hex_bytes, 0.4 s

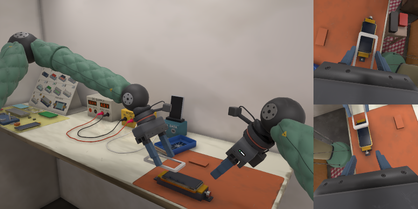R 171 331 598, -49 79 36, 59 0 81, 57. L 24 355 706, 44 83 -33, -59 0 -81, 58. Camera 1297, 0 25 97, 100 0 0

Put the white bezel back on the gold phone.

7F87FD7FB8018007FF7A39B9803A3F8018007FF904
